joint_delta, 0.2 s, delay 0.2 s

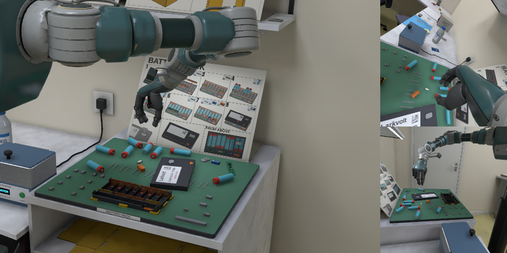R joints 90 44 -113 92 115 -35 -42, 547 -86 153, -1 1 -100, 31 95 0, 30, tips 15 24 124, 24 69 125, 6 69 125, -10 40 66, -22 39 60. Torso joints 835. Base. Camera -780 -726 677, 88 34 -34, 37 -93 4

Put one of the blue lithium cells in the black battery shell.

R415318640171623243159501t500500500i500500500m500499500r500500500l500500500 B500500500
